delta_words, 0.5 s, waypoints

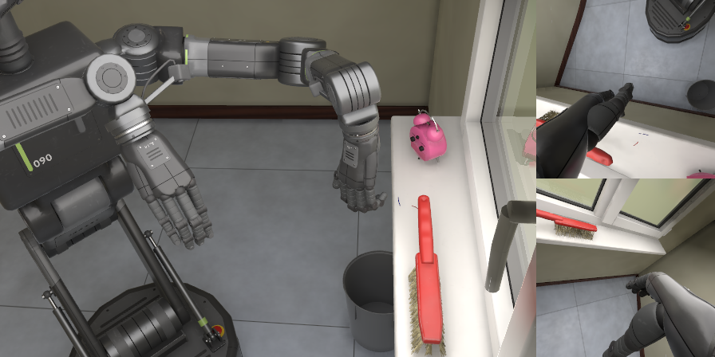R -196 663 608, 0 100 0, 61 0 -79, 96, tips 15 -12 123, 21 106 124, 4 106 125, -13 107 122, -28 104 102. L 125 788 771, 59 75 28, 54 -63 55, 0, tips 64 -95 79, 23 -81 105, 5 -84 111, -14 -79 106, -31 -69 91. Camera 867, -7 70 71, 99 10 0

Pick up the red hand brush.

R right 0 tipaway 0 L right 15 down 4 near 38 tipaway 16 cw 31 tipright 6t500500500i500500500m500500500r500500500l500500500
